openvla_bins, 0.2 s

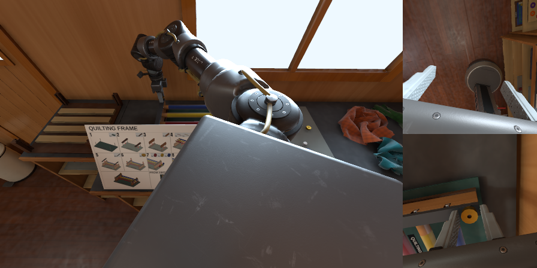R -221 -203 874, 0 60 80, -4 -80 60, 35. L -585 301 128, 0 61 80, 44 -72 55, 110. Base. Head -64 53. Camera 701, 0 -61 -80

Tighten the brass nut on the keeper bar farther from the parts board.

128 128 128 128 113 108 81 128 128 128 128 128 128 255 128 128 128 128 128
